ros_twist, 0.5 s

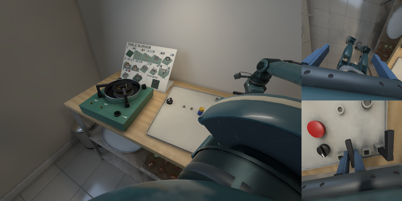R 119 -748 928, 2 0 -100, 41 -91 1, 13. L 309 251 1210, 0 0 -100, 34 -94 0, 110. Base. Head -41 40. Camera 94 -56 1335, 58 -50 -64, -65 -76 0

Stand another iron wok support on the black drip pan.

right_twist: {linear: {x: 0.000, y: 0.000, z: 0.050}, angular: {x: 0.00, y: 0.00, z: 0.00}}
right_gripper: {position: 0.000}
left_twist: {linear: {x: 0.000, y: 0.000, z: 0.000}, angular: {x: 0.00, y: 0.00, z: 0.00}}
left_gripper: {position: 0.110}
cmd_vel: {linear: {x: 0.000, y: 0.000}, angular: {z: 0.000}}
head: {pan: 0.00, tilt: 0.00}
